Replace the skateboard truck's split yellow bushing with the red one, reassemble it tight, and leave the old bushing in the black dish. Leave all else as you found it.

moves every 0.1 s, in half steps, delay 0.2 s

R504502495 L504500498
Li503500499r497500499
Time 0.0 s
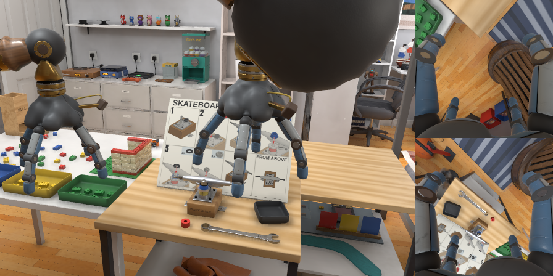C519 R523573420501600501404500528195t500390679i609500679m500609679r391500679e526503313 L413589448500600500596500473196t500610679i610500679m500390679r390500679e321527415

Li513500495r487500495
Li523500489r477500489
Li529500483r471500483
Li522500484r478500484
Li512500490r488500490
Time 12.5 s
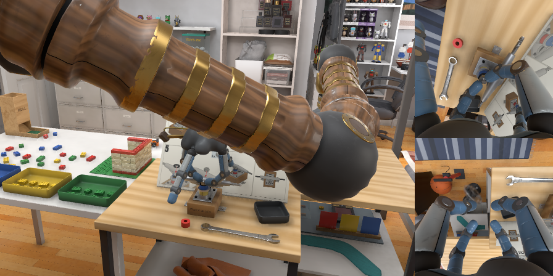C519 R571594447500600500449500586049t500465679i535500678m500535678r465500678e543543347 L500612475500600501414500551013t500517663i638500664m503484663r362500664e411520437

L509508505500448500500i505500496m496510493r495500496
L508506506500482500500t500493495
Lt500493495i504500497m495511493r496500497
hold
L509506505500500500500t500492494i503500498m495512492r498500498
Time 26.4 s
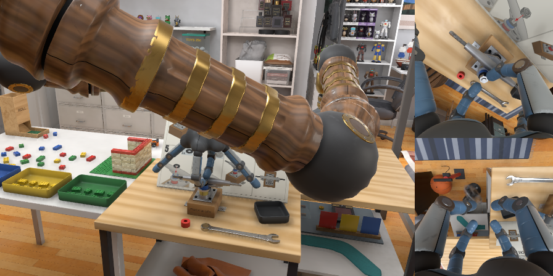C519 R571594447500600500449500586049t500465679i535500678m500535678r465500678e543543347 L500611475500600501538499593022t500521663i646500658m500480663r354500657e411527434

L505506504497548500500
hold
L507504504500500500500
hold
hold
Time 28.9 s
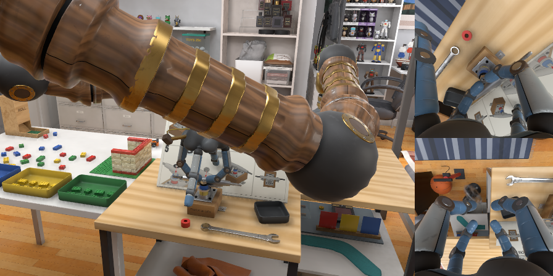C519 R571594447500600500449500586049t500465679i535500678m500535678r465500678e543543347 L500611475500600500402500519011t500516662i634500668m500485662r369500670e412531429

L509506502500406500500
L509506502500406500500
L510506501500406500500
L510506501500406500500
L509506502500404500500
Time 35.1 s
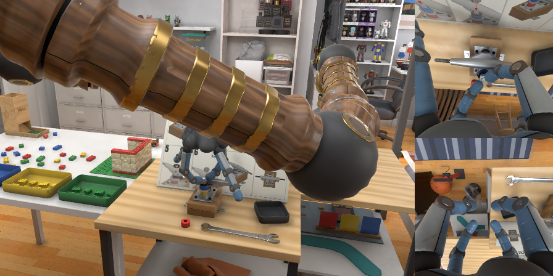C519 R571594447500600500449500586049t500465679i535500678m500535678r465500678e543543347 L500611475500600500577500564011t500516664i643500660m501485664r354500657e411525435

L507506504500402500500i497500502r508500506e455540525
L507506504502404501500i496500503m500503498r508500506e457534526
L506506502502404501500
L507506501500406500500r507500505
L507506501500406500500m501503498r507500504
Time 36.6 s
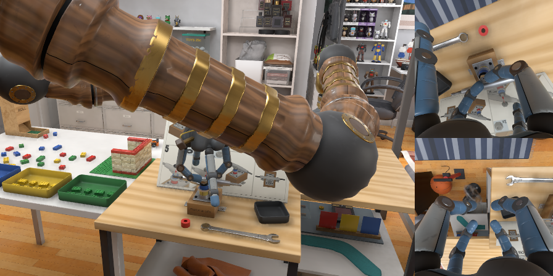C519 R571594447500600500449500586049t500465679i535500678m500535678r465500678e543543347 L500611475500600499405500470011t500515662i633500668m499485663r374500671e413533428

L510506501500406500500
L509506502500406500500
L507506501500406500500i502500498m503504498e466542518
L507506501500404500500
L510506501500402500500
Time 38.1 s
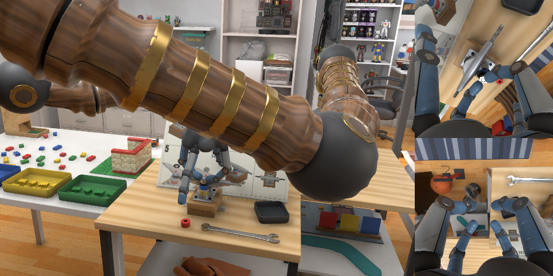C519 R571594447500600500449500586049t500465679i535500678m500535678r465500678e543543347 L500611475501600500590499457011t500515662i629500671m501484663r374500671e415536422

Lt500501500i501500500m500499500
L510504501500508500500t500502500m500498500
L509504502499542502500t500503500m500497500
L509504502499580502500t500503500i501500500m500497500
L510504503500596500500t500503500i504500498m500497500r495500497
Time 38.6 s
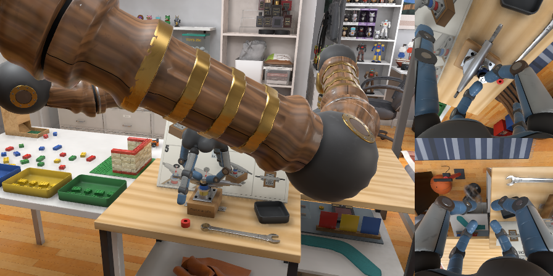C519 R571594447500600500449500586049t500465679i535500678m500535678r465500678e543543347 L500611475500600500588500452014t500516662i628500671m501483663r374500671e415536422

L509504502500598500500i510500493m499498500r488500493e456538531
L509504502500600500500t500502500i512500490r487500492e456534533
L510504501500600500500i510500492r488500491
L509504502499598502500i508500493r493500494
L509504502499596502500r495500496
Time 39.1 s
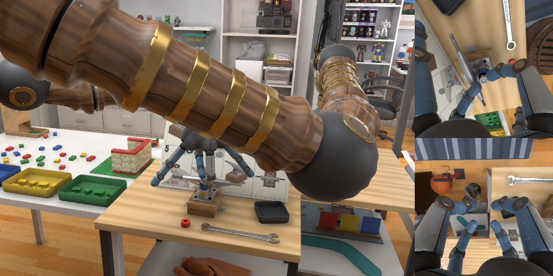C519 R571594447500600500449500586049t500465679i535500678m500535678r465500678e543543347 L500611475500600501514501401021t500520663i639500664m500480663r361500664e414535425

L509504502500594500500r495500496
L507506501500594500500i502500498
L507504501499596502500i501500499
L509504502499594502500
L509504502499594502500r498500498
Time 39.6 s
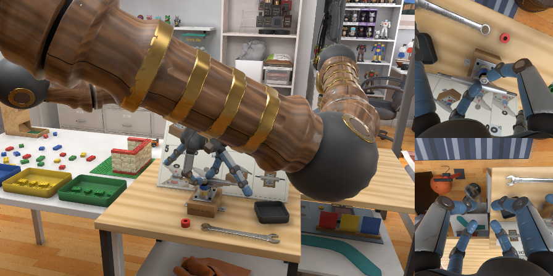C519 R571594447500600500449500586049t500465679i535500678m500535678r465500678e543543347 L500611475500600501430501429021t500521663i645500658m500480663r355500659e412535427

L509504502500594500500
L509504502500594500500
L509504502499594502500r497500497
L509504502500594500500
L509504502500596500500e452526541
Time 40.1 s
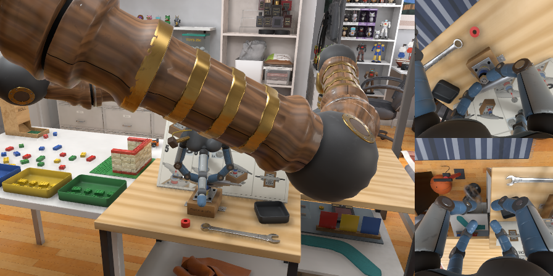C519 R571594447500600500449500586049t500465679i535500678m500535678r465500678e543543347 L500611475500600500401500512021t500521663i646500658m500480663r356500660e412533428

L506506502502596501500e454524542
L509504502500594500500
L508506499499594502500
L509504502499594502500
L509504502500594500500
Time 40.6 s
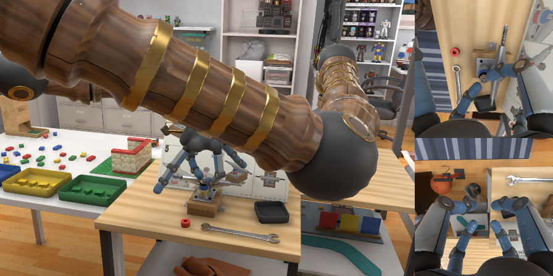C519 R571594447500600500449500586049t500465679i535500678m500535678r465500678e543543347 L500611475500600500449500586021t500521663i646500658m500480663r356500660e411531431

L507504504500594500500
L507506504500594500500
L509504502500594500500
L509504502500596500500e449508554
L509504502500598500500e447490565
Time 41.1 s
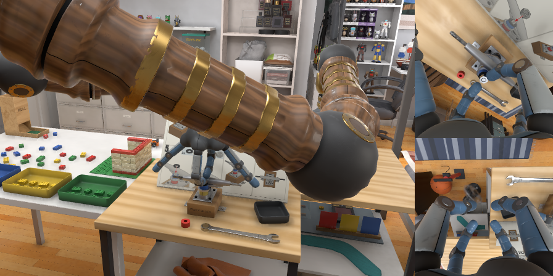C519 R571594447500600500449500586049t500465679i535500678m500535678r465500678e543543347 L500611475500600500537500593021t500521663i646500658m500480663r356500660e411530432

L507506501500568500500e447494562
L506508500499528502500
hold
hold
hold
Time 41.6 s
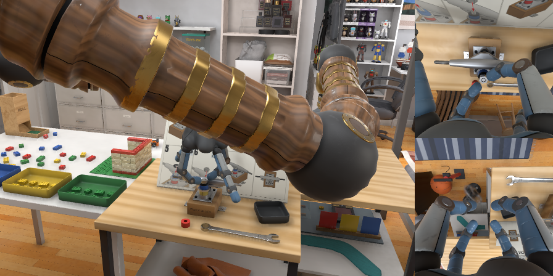C519 R571594447500600500449500586049t500465679i535500678m500535678r465500678e543543347 L500611475500600500583500555021t500521663i646500658m500480663r356500660e410525435

hold
Lt500496500m500504500r498500498
L507504504t500495500m500505500
Lm500505500
L507504504500492500500t500495500m500505500
L509504502500460500500t500495500m500505500e453536531
L509504502500424500500t500499499i500500501m500502498e456550521
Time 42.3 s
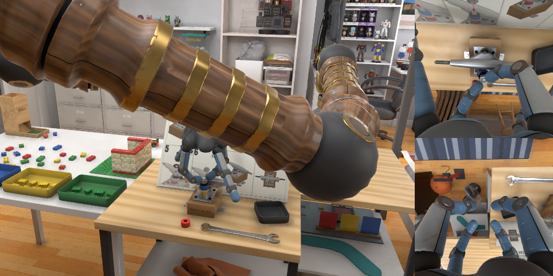C519 R571594447500600500449500586049t500465679i535500678m500535678r465500678e543543347 L500611475500600500582500557012t500516663i646500658m500484663r357500661e410525435

L509506502500406500500t500498497i495500505m499504496r501500500e458546522
L509508502500404500500i493500506r503500503
L507506504500404500500i492500507r504500503
L509504502502404501500i495500504r503500502
L509504502500404503500i495500504r503500502
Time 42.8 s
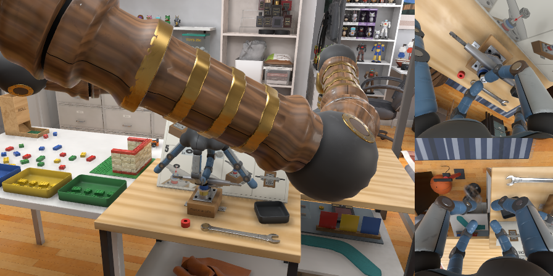C519 R571594447500600500449500586049t500465679i535500678m500535678r465500678e543543347 L500611475501600500521500598011t500516663i640500662m500485663r361500664e410529433

L509506502500406500500i497500502r505500504
L509506502500406500500i498500502r506500504
L509506502500406500500i498500501r504500502
L509504502500406500500i497500502r501500500
L509504502500406500500r503500501
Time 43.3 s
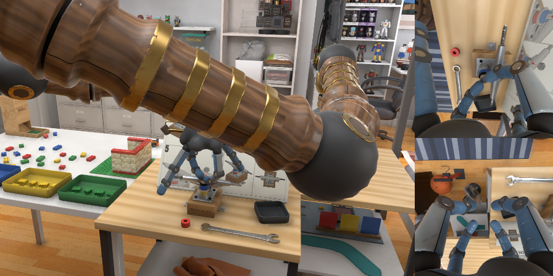C519 R571594447500600500449500586049t500465679i535500678m500535678r465500678e543543347 L500611475500600500435500576011t500516663i635500667m500485663r368500669e411531431

L509504502500406500500i496500502r505500503
L507504501500404500500
L507504501500404500500i497500502m501503498
L509506502499406502500i497500502e461530522
L509506502499406502500
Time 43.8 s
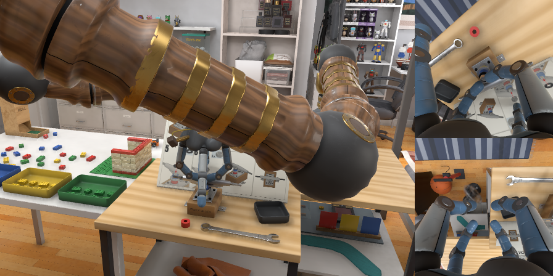C519 R571594447500600500449500586049t500465679i535500678m500535678r465500678e543543347 L500611475501600500400501495011t500515662i629500670m499485663r373500671e411533429

L509504502500406500500
L509504502500406500500
L507504501500406500500
L507504501500406500500
L509504502500404500500m500504498
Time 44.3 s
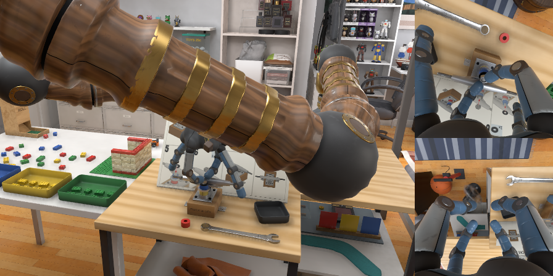C519 R571594447500600500449500586049t500465679i535500678m500535678r465500678e543543347 L500610475500600500443500418011t500515662i627500671m500485663r374500672e412533428

L509506502502402501500
L509506502502402501500
L507506501500402500500
L507506501500400500500
L509504502500400500500
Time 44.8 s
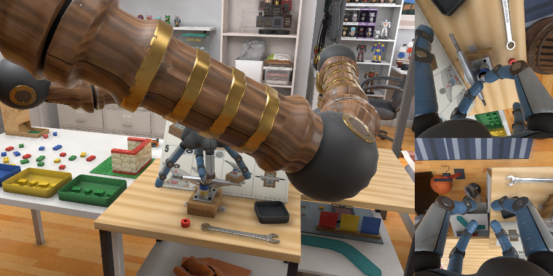C519 R571594447500600500449500586049t500465679i535500678m500535678r465500678e543543347 L500610475500600500532500405011t500515662i627500671m500485663r374500672e414535425

L509504502500402500500
L510504501500432500500
L510504501500472500500
hold
hold
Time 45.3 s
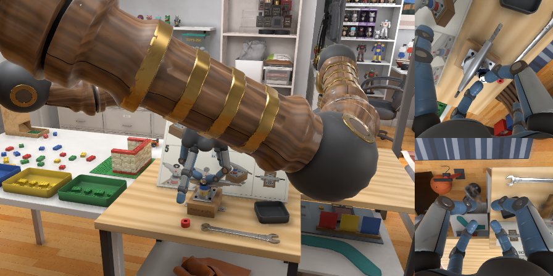C519 R571594447500600500449500586049t500465679i535500678m500535678r465500678e543543347 L500610475500600500590499457011t500515662i627500672m501485663r374500672e415536423

Lt500499499m500503498
Lt500499500m500501500
Lt500501500m500499500
L509506502500506500500t500502500m500498500
L509506502502538501500t500503500m500497500e461534524
L509504502502574501500t500503500m500497500e460532529
L510504501500590500500t500503500i504500497m500496500r495500497
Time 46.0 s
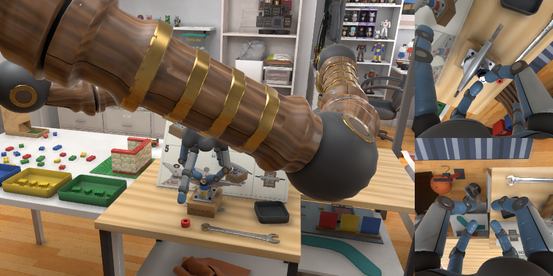C519 R571594447500600500449500586049t500465679i535500678m500535678r465500678e543543347 L500610475501600500589499455012t500516662i627500672m501484663r374500672e415536423

L509504502499592502500i511500492r488500492
L507504504499590502500i514500490r486500490
L509504502498584499500i512500492r487500491
L507506501500552500500i508500494r491500493
Li505500496
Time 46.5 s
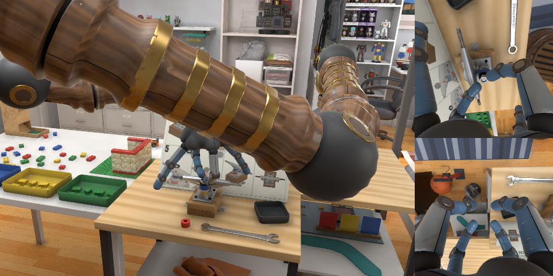C519 R571594447500600500449500586049t500465679i535500678m500535678r465500678e543543347 L500610475500600500530500405021t500520662i636500665m501480663r364500665e414534425

hold
Li502500498r498500499
Lt500498500m499503500
Lt500496500m499505500
L510504501t500496500
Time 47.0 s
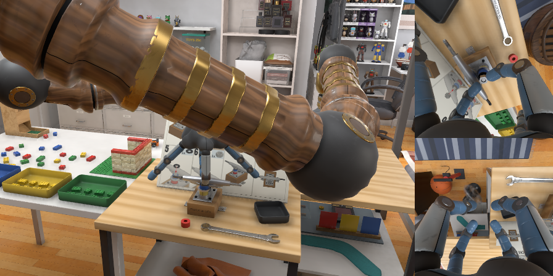C519 R571594447500600500449500586049t500465679i535500678m500535678r465500678e543543347 L500611475500600500508500400021t500520662i645500658m501479663r354500658e413535426

Lt500496501m500505500
L509504502499494502500t500496500m500502500
L509506502499462502500t500495500m500500499
L510506501500428500500t500499499m500503498
L509506502500412500500t500498498i494500505m500506496r502500502
